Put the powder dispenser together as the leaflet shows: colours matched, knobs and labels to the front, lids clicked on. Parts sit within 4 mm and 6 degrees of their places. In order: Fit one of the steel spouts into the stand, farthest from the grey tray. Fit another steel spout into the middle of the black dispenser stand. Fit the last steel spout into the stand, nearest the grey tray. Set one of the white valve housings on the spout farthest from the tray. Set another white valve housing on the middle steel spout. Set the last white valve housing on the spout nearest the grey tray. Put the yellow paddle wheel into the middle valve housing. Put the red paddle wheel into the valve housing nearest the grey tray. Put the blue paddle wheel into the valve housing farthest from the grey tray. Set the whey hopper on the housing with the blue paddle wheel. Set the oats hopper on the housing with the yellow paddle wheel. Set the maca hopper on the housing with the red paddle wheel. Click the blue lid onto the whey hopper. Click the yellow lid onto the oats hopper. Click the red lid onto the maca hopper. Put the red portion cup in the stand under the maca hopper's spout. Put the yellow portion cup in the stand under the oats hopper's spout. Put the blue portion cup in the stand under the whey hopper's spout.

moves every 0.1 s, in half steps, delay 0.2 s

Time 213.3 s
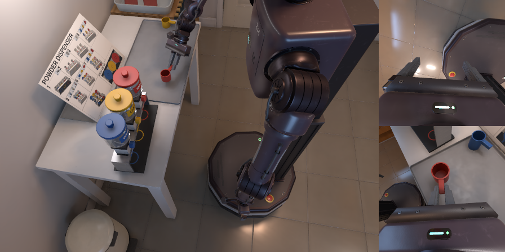C560 R463748468458576450423500564013e535637525 L541839327500600500499500600110e536695312

R494500431499534502500
R494500431500534500500
R494500431502534501500e453530477
R494500431502534501500
R493498432500536500500
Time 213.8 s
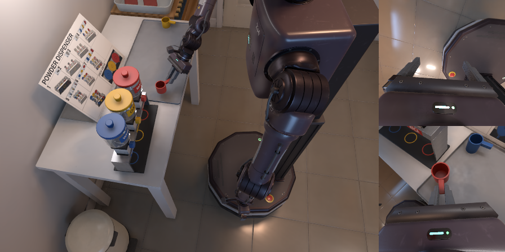C560 R460749449444576467449500586013e527644521 L541839327500600500499500600110e536695313

R495500433500536500500
R496502432502534501500
R496502432502534501500
R495502433500536500500
R497504437500534500500
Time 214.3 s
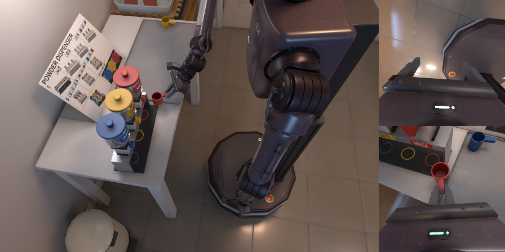C560 R458749429436576488481500598013e513658509 L541839327500600500499500600110e536695313

R499506441502532501500
R498508450502526501500
R500510461500520500500
R501510477500514500500
R501508491500508500500
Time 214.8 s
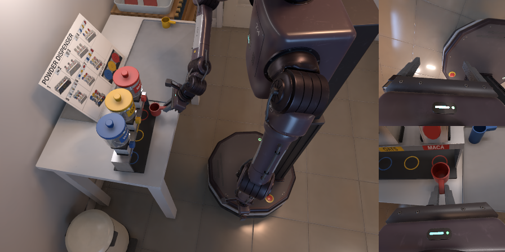C560 R457752414435576506509500600013e507672492 L541839327500600500499500600110e536695313

R501504498
hold
hold
hold
hold
hold
